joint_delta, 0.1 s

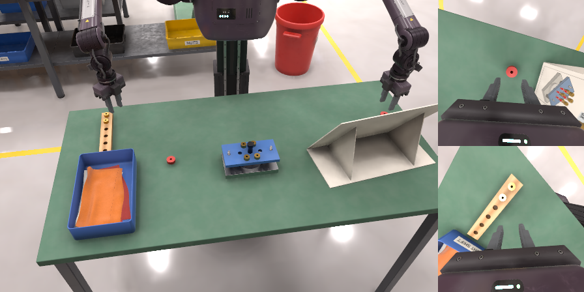R joints 90 115 -113 122 -70 -12 41, 227 -462 978, 0 1 -100, -81 59 0, 33. L joints 81 110 -114 94 -58 1 -1, 206 606 935, 0 0 -100, 96 28 0, 46. Torso joints 865. Base. Camera 1329 -88 1872, -70 1 -72, 3 100 -1

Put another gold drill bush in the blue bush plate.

R482521490434540515466500 L500500501500500500500500 B500500500
